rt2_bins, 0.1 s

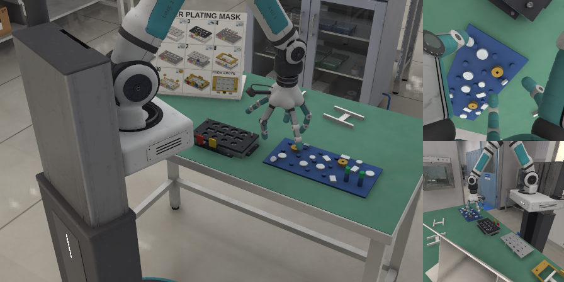R 492 -93 93, -1 2 -100, 100 -8 -1, 99, tips 0 -63 147, 113 -37 129, 32 45 147, -33 45 147, -113 -37 129. Base. Camera -474 -977 919, 52 65 -56, 78 -63 -1

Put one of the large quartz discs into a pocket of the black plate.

0 135 114 127 128 128 119 124 128 130 128 128 128 128 126 125 127 130 126 127 128 128 128 128 128 128
